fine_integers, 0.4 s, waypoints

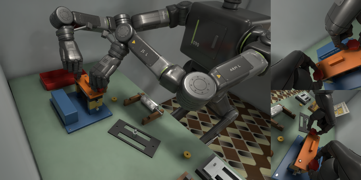R 605 -158 139, 0 1 -100, -6 100 1, 14, tips 16 26 124, 15 66 126, 7 44 68, -10 40 59, -21 40 54. L 546 -41 138, 1 -1 -100, -95 -32 0, 14, tips 13 -26 124, 15 -66 125, 6 -43 67, -10 -40 60, -21 -40 54. Base. Camera 726 466 544, -45 -66 -60, -87 47 14
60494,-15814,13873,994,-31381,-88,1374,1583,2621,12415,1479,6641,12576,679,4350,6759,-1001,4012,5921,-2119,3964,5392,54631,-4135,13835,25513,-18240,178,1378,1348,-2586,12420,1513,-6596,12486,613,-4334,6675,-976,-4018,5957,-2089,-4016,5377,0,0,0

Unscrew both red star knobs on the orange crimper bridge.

60538,-15819,13927,5473,-30906,-81,0,1573,4653,11853,1869,4353,11764,680,4351,6396,-955,4116,5713,-2133,4089,5145,54636,-4220,13917,28265,-13683,46,0,1752,-4658,11836,1811,-4681,11855,613,-4334,6375,-977,-4118,5657,-2089,-4016,5177,0,-5,-4
